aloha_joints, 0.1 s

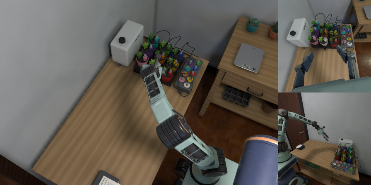R joints -29 32 -70 109 6 28 40, 478 -355 327, 18 -62 -77, -96 -28 0, 90. Torso joints 400. Base. Camera 179 416 1511, 22 -44 -87, -89 -46 0
[-0.511, 0.563, -1.220, 1.902, 0.113, 0.485, 0.695, 0.66, 0.400, 0.000, 0.000, 0.000]

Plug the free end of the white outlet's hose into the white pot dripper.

[-0.541, 0.558, -1.246, 1.901, 0.106, 0.505, 0.704, 0.67, 0.400, 0.000, 0.000, 0.000]
